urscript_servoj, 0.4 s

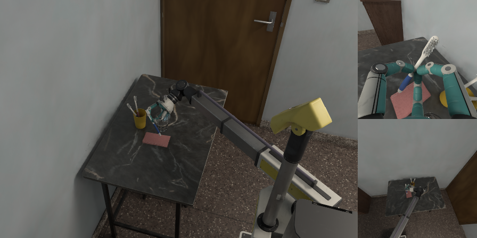R joints -54 217 215 64 -92 21, 372 830 172, -76 49 -43, 64 69 -34, 4, tips 0 -16 133, 7 4 132, -5 4 133. Torso joints 548. Camera -920 336 1533, 69 18 -70, 28 -96 3
servoj([-0.9492, 0.217, 0.215, 1.1226, -1.6119, 0.3685])
rq_move(247)
set_thumb([0.000, -0.016, 0.133])
set_index([0.007, 0.004, 0.132])
set_middle([-0.005, 0.004, 0.133])
set_torso([0.548])

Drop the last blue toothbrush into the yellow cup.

servoj([-0.9157, 0.231, 0.229, 1.3878, -1.4555, 0.0473])
rq_move(255)
set_thumb([0.000, -0.009, 0.128])
set_index([-0.002, -0.001, 0.126])
set_middle([0.004, -0.003, 0.125])
